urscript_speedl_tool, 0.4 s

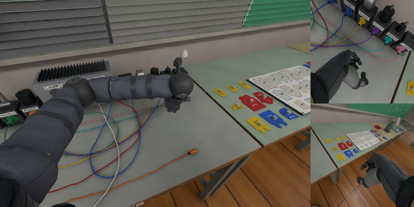R 488 206 143, -20 97 16, 64 1 77, 13, tips 15 27 125, 15 67 126, 7 43 74, -10 40 66, -22 39 60. L 119 420 468, 63 66 41, 78 -55 -30, 14, tips 17 -27 106, 17 -67 108, 6 -44 74, -10 -40 66, -22 -39 59. Base. Head 20 43. Camera 1296, 0 68 74, 100 0 0

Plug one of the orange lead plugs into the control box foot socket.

speedl(in_tool([0.000, 0.000, 0.000, 0.00, 0.00, 0.00]), a=5) # right
rq_move(220) # right
set_thumb([0.000, 0.000, 0.000]) # right
set_index([0.000, 0.000, 0.000]) # right
set_middle([0.000, 0.000, 0.000]) # right
set_ring([0.000, 0.000, 0.000]) # right
set_little([0.000, 0.000, 0.000]) # right
speedl(in_tool([-0.168, 0.093, -0.020, 0.04, -0.24, 0.68]), a=5) # left
rq_move(218) # left
set_thumb([0.000, 0.000, 0.000]) # left
set_index([0.000, 0.000, 0.000]) # left
set_middle([0.000, 0.000, 0.000]) # left
set_ring([0.000, 0.000, 0.000]) # left
set_little([0.000, 0.000, 0.000]) # left
set_base([0.000, 0.000, 0.000])
set_head([0.00, 0.00])
